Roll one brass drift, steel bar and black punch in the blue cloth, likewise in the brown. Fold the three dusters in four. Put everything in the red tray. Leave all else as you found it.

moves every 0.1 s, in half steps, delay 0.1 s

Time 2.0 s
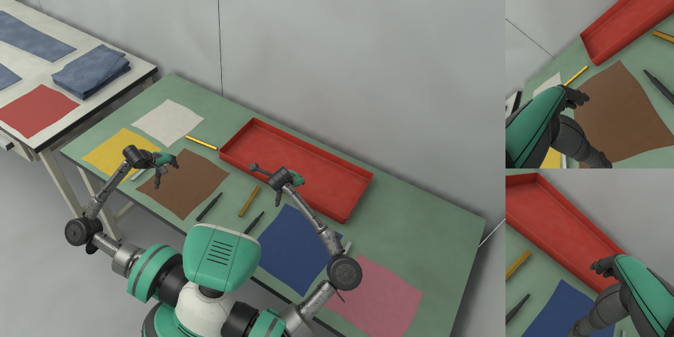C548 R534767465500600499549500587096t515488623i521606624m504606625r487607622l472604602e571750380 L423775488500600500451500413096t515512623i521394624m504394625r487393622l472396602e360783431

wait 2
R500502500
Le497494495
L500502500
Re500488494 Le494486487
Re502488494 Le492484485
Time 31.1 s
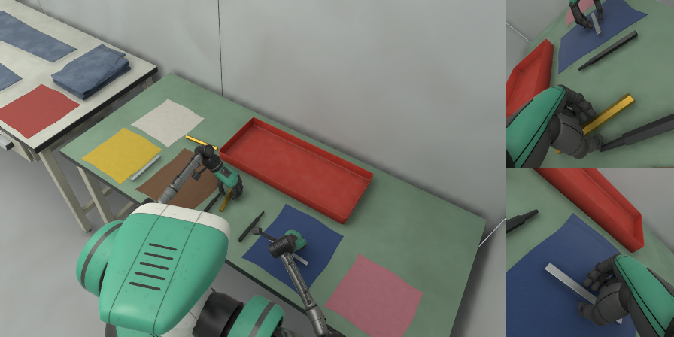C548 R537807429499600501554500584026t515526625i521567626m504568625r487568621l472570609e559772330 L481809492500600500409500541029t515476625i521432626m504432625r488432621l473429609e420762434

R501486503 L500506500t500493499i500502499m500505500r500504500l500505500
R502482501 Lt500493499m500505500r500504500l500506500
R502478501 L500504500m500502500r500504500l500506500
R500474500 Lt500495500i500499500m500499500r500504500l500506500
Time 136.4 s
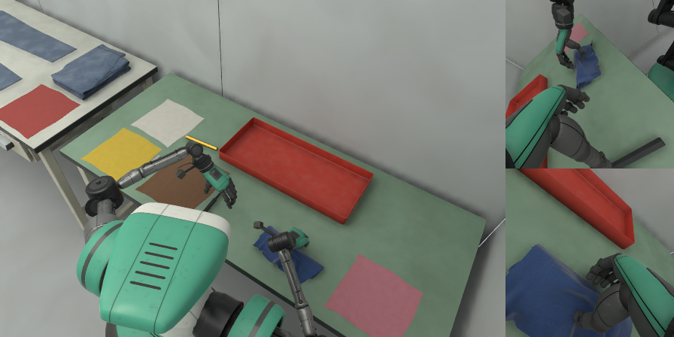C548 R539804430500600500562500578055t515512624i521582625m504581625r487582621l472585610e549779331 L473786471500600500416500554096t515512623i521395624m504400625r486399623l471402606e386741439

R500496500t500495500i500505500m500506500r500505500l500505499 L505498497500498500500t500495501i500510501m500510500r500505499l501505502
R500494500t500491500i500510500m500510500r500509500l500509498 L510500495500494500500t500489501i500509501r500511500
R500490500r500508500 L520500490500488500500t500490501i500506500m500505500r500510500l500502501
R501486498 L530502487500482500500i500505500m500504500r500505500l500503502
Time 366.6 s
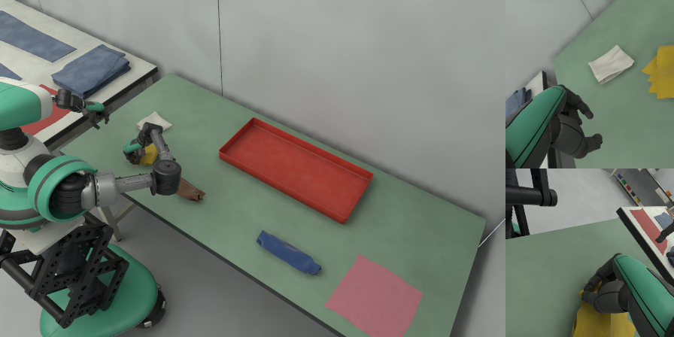C548 R378809533501600500401501511000t515544624i516557625m506544572r490540563l479539557e433741458 L338786570500600500439500421016t515475624i515432625m506457574r490460566l479461559e237732545

Rm500500497r500500497l500500498
Rm500500497r500500497l500501498
Rm500500497l500501498
Rm500500497r500501498l500501498
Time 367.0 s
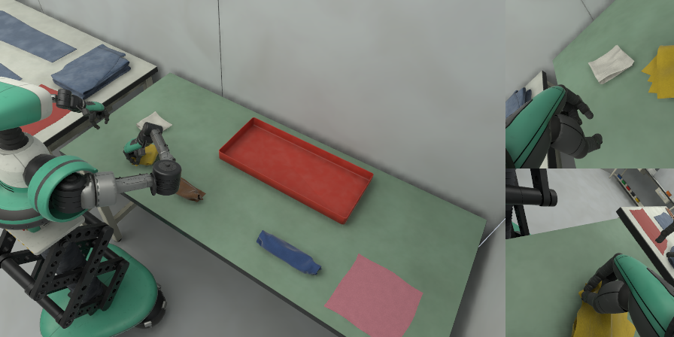C548 R378809533501600500401501511000t515544624i516557625m506544568r490540560l479540554e433741458 L338786570500600500439500421016t515475624i515432625m506457574r490460566l479461559e237732545

Rm500500497r500501498l500501498
Rm500500497
Rm500501498r499501499l500501499
hold
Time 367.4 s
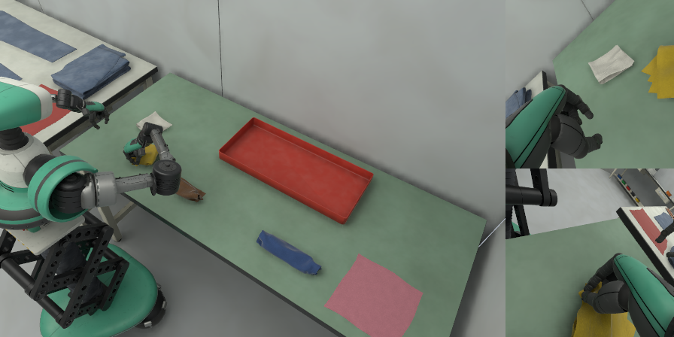C548 R378809533501600500401501511000t515544624i516557625m507544564r490541557l478541552e433741458 L338786570500600500439500421016t515475624i515432625m506457574r490460566l479461559e237732545

Rr500501499
Rr500502499
hold
R503498499
R503490497
R505476497499502502500
R509464499501502504500
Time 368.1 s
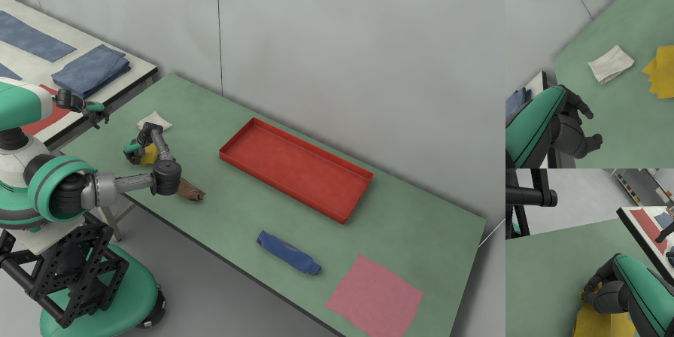C548 R379808533501600500401501511000t515544624i516557625m507545563r490543556l478542551e433741458 L338786570500600500439500421016t515475624i515432625m506457574r490460566l479461559e237732545

R516454501502502507500
R522450503502504511500
R527450503502504513500
R530452504501506515500
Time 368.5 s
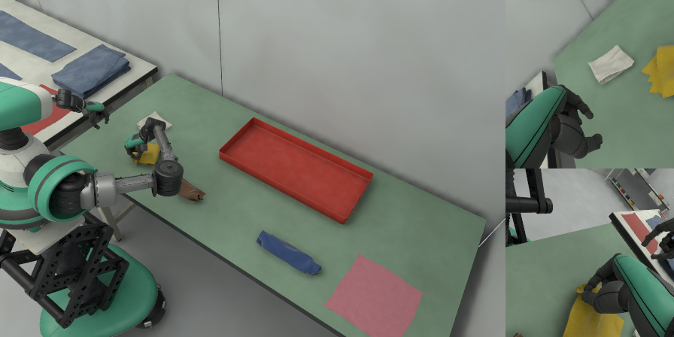C548 R381800533496600501401496513000t515544624i516557625m507545563r490543556l478542551e435739455 L338786570500600500439500421016t515475624i515432625m506457574r490460566l479461559e237732545

R532456505501504515500
R535460503501504515500e510490484
R537464504502504513500
R540466505504504514500
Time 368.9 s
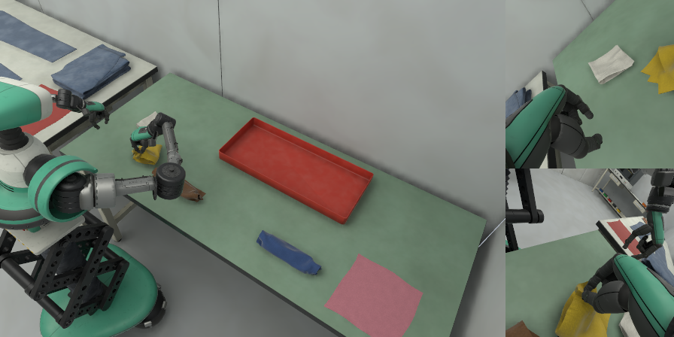C548 R387791534486599502402485516000t515546623i516555625m507545563r490543556l478542551e437738452 L338786570500600500439500421016t515475624i515432625m506457574r490460566l479461559e237732545

R542468506503504516500
R545472505503504516500
R549474506501504515500
R549476506502504513500
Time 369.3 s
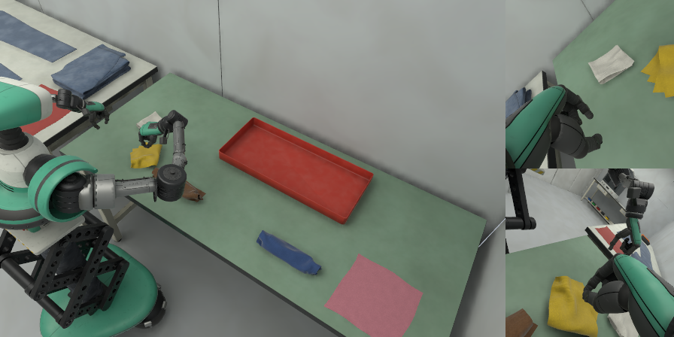C548 R395784535475597505405475518000t515546623i516555625m507545563r490543556l478542551e438737449 L338786570500600500439500421016t515475624i515432625m506457574r490460566l479461559e237732545

R542482506502502511500
R534488505501502509500t501507498i501492498m500501498r500501498l500501498
R520492503t501501500i501499500m500500499r500500499l500500499
R508496501t501501499m500499502r500499502l501499502
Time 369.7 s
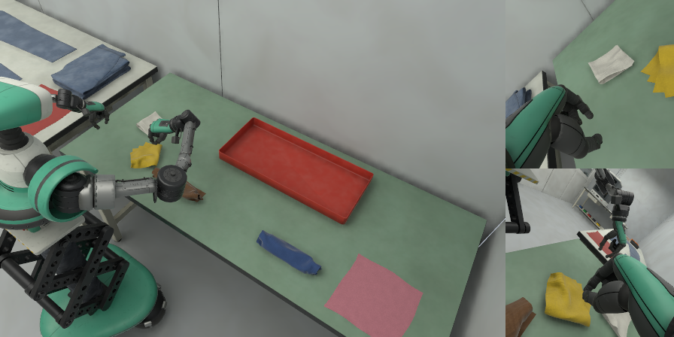C548 R404780536467594507408466520000t514546623i516556625m507545562r490543555l478542551e438738449 L338786570500600500439500421016t515475624i515432625m506457574r490460566l479461559e237732545

R500498500502500501500m500499504r500498504l501498503
R500500500m500499504r500499504l501499503
R500500500500500500500m500500503l500499502
hold
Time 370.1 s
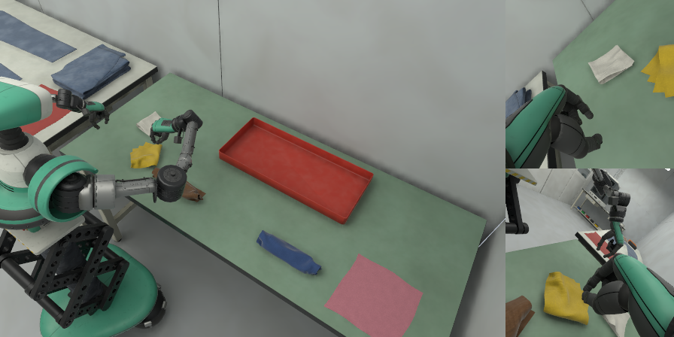C548 R405780537466594508408465520000t515544623i517556626m507544565r490542558l479541553e438738449 L338786570500600500439500421016t515475624i515432625m506457574r490460566l479461559e237732545

R501500498t500500499i499499499m500500502r500499501l500500501 L504500495500502500500t500501500i500499500
R506500496499502497500t500492501i499505500m500499504r500500502l500500502 L512502489500506500500
R511500491497506495500t500483501i499512500m500499505r500501504l500500503 L522504478500512500500
R519502487498510493500t500481501i499513501m499500505r500500504l500500503 L534506469500518500500
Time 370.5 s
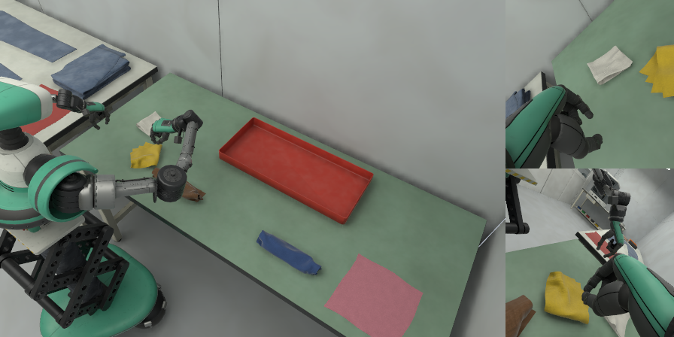C548 R405780536467594507408466521000t515542623i516557625m507544569r490541560l478540555e438738449 L339786569500600500438500422017t515476624i515431625m506457574r490460566l479461559e238732545

R522502484499512491500t500487500m500500502e513486473 L543506460500524500500
R525504483497512490500m500500502l500500502e514484471 L548508457500528500500
R525502483497512490500r500499501 L551510454500530500500
R525506481495514490500r500499501 L551514454498530499500
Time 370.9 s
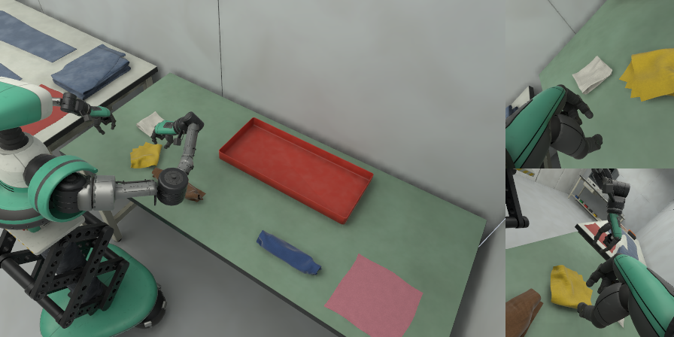C548 R410780534473596508408472528017t515524624i515570626m506543573r490541564l478540558e440735444 L347787562499600500426500432017t515476624i515431625m506457574r490460566l479461559e243736548

R525504481498514489500r500499502l501499501 L551512454501528498500
R523506480498514489500 L551514454501528498500
R523506480495512490500 L551516454500530500500e544520513
R523504480495512490500 L551516456500530500500
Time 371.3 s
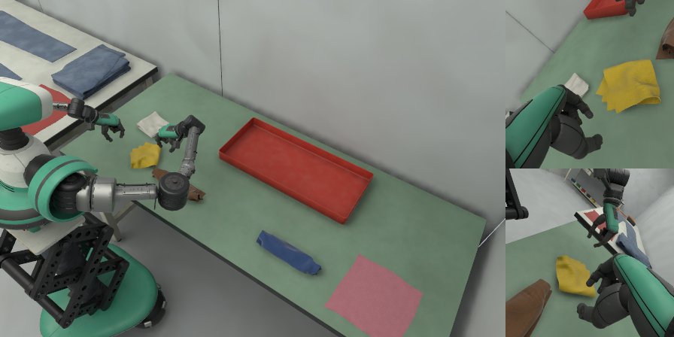C548 R415782530481598508410480538018t515523624i515570626m506543574r490540566l479539560e442734437 L357791553500600500414500449017t515476624i515431625m506457574r490460566l479461559e251742550

R523506480495512490500t500501501 L550516458500530500500
R522508478494512487500 L548518457498528499500
R520508477494510487500t500501500 L549520455498528499500
R520508477493510489500 L549520455501528498500
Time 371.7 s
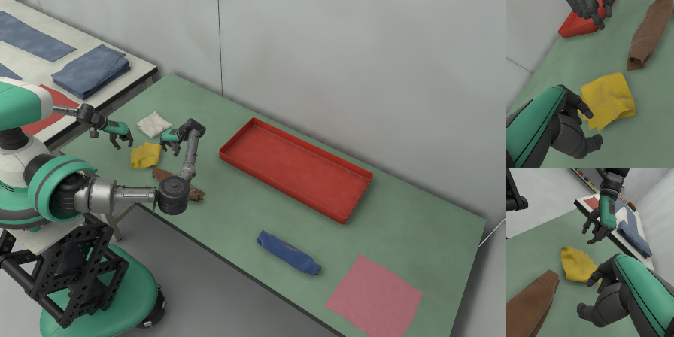C548 R420783525489599505412488546018t515524625i515570626m506543574r490540566l479539560e443732432 L368794544499600500405499468017t515476624i515431625m506457574r490460566l479461559e261747552

R518508479493510489500 L546522458501528498500
R518508479495510490500 L544522462501526498500
R515506482497508490500 L536518468500522500500
R511506485496506492500 L527514475500516500500
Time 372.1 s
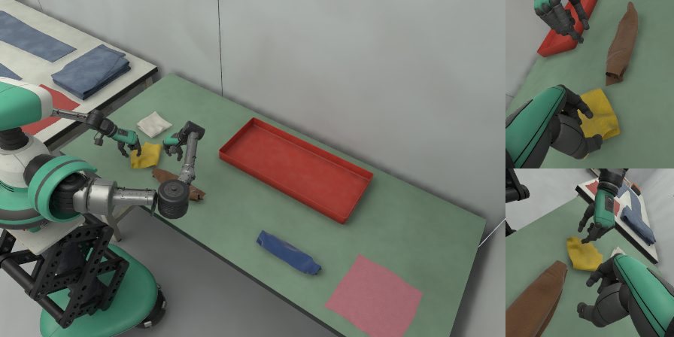C548 R425785521497600501415497552017t515525624i515570626m506543574r490540566l479539560e444730427 L377799535499600500401499487017t515476624i515431625m506457574r490460566l479461559e271751553

R505502491497504497500 L515506486500510500500
L506504494
hold
L500500500
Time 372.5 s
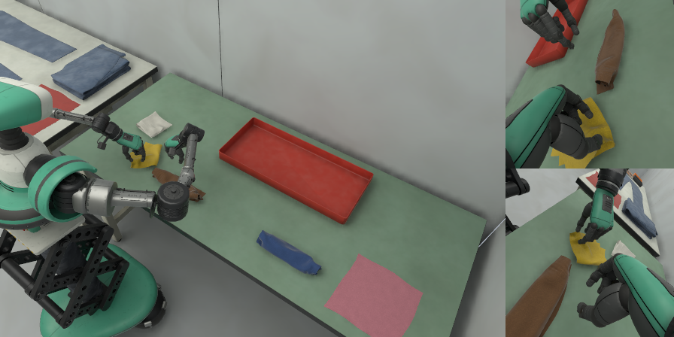C548 R426786519500600500416501555017t515525624i515570626m506543574r490540566l479539560e444730425 L381801532499600500400499495017t515476624i515431625m506457574r490460566l479461559e275752552

hold
hold
hold
L497498501
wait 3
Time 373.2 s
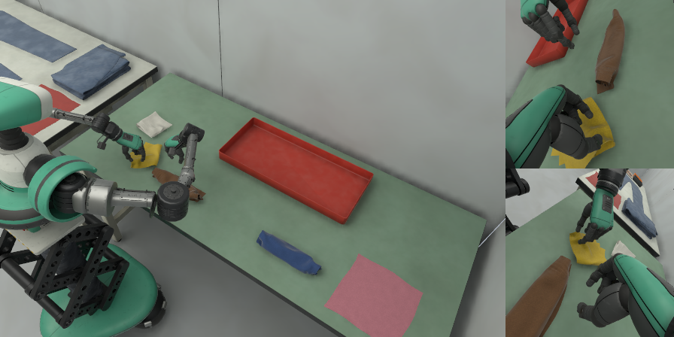C548 R426786519500600500416501555017t515525624i515570626m506543574r490540566l479539560e444730425 L381801532499600500400499495017t515476624i515431625m506457574r490460566l479461559e275752552

R500500500 L501504498
L501508498
L500514500e499498502
L502518501
L502520501
